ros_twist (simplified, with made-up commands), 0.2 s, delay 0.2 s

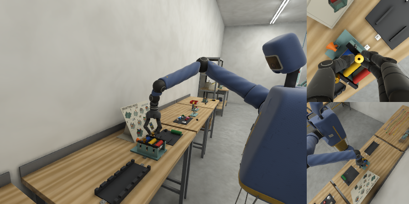R 765 31 983, 0 0 -100, -65 -76 0, 15, tips 0 -19 176, 15 18 178, -15 19 177. Base. Camera 124 909 1455, 58 -79 -21, -80 -60 5

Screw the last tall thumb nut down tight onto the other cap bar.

twist: {linear: {x: 0.003, y: -0.003, z: 0.000}, angular: {x: 0.03, y: -0.01, z: -1.69}}
gripper: {position: 0.000}
thumb: {thumb_x: 0.000, thumb_y: 0.000, thumb_z: 0.000}
index: {index_x: 0.000, index_y: 0.000, index_z: 0.000}
middle: {middle_x: 0.000, middle_y: 0.000, middle_z: 0.000}
cmd_vel: {linear: {x: 0.000, y: 0.000}, angular: {z: 0.00}}
